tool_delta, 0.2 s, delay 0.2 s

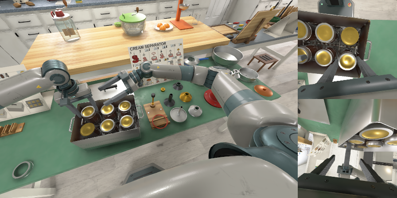R -228 441 362, -85 26 -46, 48 0 -88, 100. L -320 512 311, 0 100 0, -88 0 -47, 73. Base. Camera 653, 0 79 61, 100 0 0

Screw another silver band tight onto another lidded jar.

R500500500 L500500508500500500490 B500500500
